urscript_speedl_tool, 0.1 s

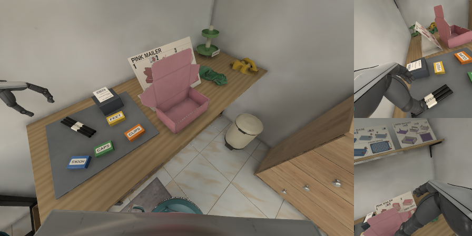R 355 -12 433, -82 57 -4, -5 0 100, 96, tips 15 -12 123, 21 106 124, 4 106 125. L -539 341 320, 20 98 -8, -39 0 -92, 62, tips 15 -8 125, 21 -85 125, 4 -85 125. Base. Head 2 53. Camera 540, 0 79 61, 100 0 0

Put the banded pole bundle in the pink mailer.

speedl(in_tool([0.000, 0.000, 0.000, 0.00, 0.00, 0.00]), a=5) # right
rq_move(0) # right
set_thumb([0.000, 0.000, 0.000]) # right
set_index([0.000, 0.000, 0.000]) # right
set_middle([0.000, 0.000, 0.000]) # right
speedl(in_tool([-0.068, 0.079, 0.011, 0.08, -0.07, -0.17]), a=5) # left
rq_move(90) # left
set_thumb([0.000, 0.000, 0.000]) # left
set_index([0.000, 0.000, 0.000]) # left
set_middle([0.000, 0.000, 0.000]) # left
set_base([0.000, 0.000, 0.00])
set_head([0.00, 0.00])
